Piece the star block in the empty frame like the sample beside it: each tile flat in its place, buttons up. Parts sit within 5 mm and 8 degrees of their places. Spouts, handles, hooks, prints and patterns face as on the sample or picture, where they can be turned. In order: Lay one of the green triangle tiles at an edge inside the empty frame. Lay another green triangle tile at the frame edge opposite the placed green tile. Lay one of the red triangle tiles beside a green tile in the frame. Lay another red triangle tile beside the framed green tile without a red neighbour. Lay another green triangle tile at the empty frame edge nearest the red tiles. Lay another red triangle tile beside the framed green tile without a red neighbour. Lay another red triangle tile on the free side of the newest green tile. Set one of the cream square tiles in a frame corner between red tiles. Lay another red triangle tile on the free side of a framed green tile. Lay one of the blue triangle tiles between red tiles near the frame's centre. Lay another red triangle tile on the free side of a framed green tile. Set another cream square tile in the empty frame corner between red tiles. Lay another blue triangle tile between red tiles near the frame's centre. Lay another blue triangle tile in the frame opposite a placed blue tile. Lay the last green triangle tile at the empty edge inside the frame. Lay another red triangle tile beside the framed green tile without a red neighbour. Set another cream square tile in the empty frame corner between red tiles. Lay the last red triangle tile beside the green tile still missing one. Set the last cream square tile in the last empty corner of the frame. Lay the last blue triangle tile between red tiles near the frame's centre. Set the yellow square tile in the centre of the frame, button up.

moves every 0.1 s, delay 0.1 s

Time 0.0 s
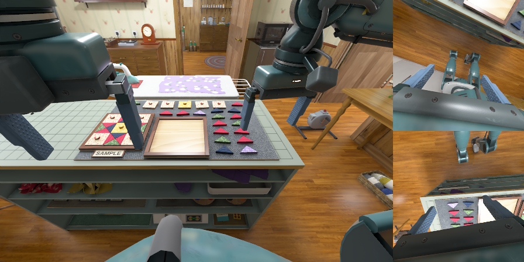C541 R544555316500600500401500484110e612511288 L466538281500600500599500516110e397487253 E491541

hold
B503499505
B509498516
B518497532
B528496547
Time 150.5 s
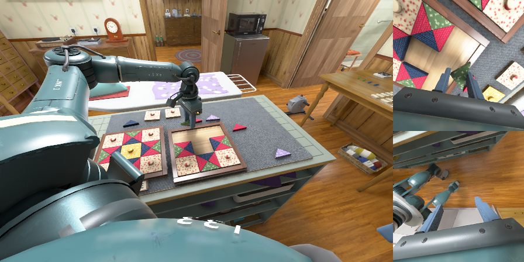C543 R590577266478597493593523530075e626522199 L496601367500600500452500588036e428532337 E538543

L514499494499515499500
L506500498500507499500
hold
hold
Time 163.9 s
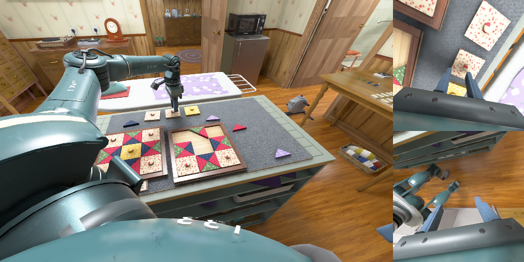C543 R590577266478597493593523530075e626522199 L472604401498600499465500594033e433535339 E538543

L492502509500511499500
L497501503500504500500
hold
L500500500
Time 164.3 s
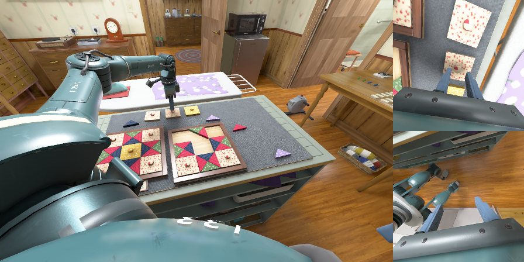C543 R590577266478597493593523530075e626522199 L469605404500600499478501598033e434536340 E538543

hold
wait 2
L500504499
L500508499
L500512499
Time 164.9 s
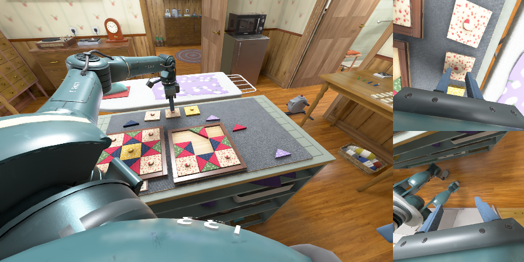C543 R590577266478597493593523530075e626522199 L469607404500600499478501598033e434537340 E538543

L500514499
L500512499
L500508500
hold
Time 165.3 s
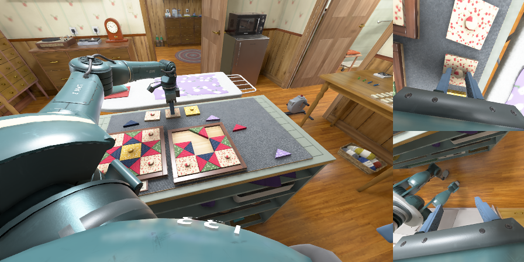C543 R590577266478597493593523530075e626522199 L469611403500600499478501598033e434539340 E538543

hold
hold
L500500499500500500484
hold
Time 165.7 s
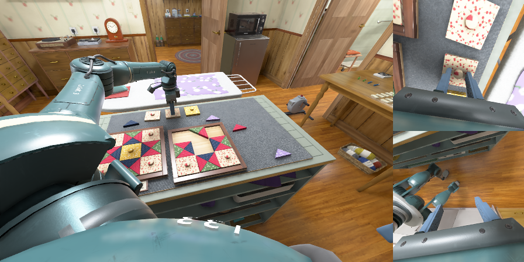C543 R590577266478597493593523530075e626522199 L470611403500600499478501598028e434539340 E538543

L500500500
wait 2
L500500500500500500497
L500500500500500500497
L500500500500500500497
hold
L500500500500500500497
L500500500500500500497
L500500500500500500497
L500500500500500500497
L500500500500500500497
L500497500500500500497
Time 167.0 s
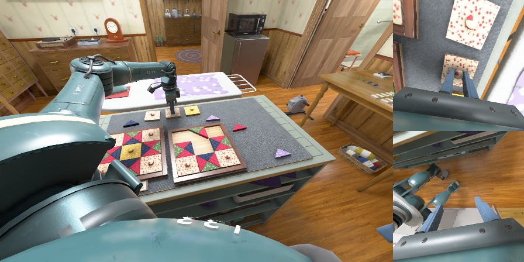C543 R590577266478597493593523530075e626522199 L470611403500600499478501598020e434539340 E538543

L500491500500500500497
L500484500
L502478499
L508477494
